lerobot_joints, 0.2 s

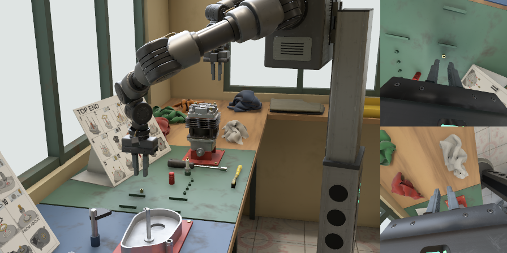R joints 103 41 -118 109 -69 3 62, 491 -310 1083, 0 0 -100, -100 -7 0, 18. L joints 64 47 -96 85 -63 -16 45, 480 380 879, 0 0 -100, 99 17 0, 21. Torso joints 915. Base. Camera -261 1545 1435, 41 -87 -28, -90 -43 -1
{"right_j1.pos": 102.6, "right_j2.pos": 41.4, "right_j3.pos": -117.9, "right_j4.pos": 109.0, "right_j5.pos": -68.8, "right_j6.pos": 2.8, "right_j7.pos": 61.8, "right_grip.pos": 16, "left_j1.pos": 63.8, "left_j2.pos": 46.6, "left_j3.pos": -96.1, "left_j4.pos": 84.8, "left_j5.pos": -62.8, "left_j6.pos": -15.6, "left_j7.pos": 44.9, "left_grip.pos": 19, "t1.pos": 915.0, "forward.pos": 0.0, "left.pos": 0.0, "turn_left.pos": 0.0}

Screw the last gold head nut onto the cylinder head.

{"right_j1.pos": 102.5, "right_j2.pos": 41.4, "right_j3.pos": -117.9, "right_j4.pos": 108.9, "right_j5.pos": -68.8, "right_j6.pos": 2.9, "right_j7.pos": 61.7, "right_grip.pos": 16, "left_j1.pos": 62.8, "left_j2.pos": 45.7, "left_j3.pos": -96.8, "left_j4.pos": 82.7, "left_j5.pos": -60.9, "left_j6.pos": -15.5, "left_j7.pos": 41.3, "left_grip.pos": 19, "t1.pos": 915.0, "forward.pos": 0.0, "left.pos": 0.0, "turn_left.pos": 0.0}
